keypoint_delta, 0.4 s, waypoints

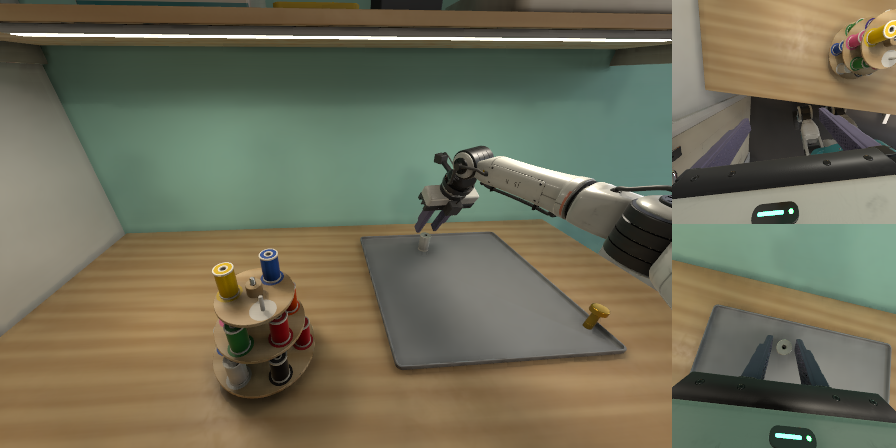R 271 384 650, -8 88 46, 99 0 16, 41. L -355 173 100, 0 100 0, 94 0 34, 128. Base. Head -20 30. Camera 470, 0 50 87, 100 0 0

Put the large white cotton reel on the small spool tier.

R502545501502500502502499501 L500500500 B500500500 E501500
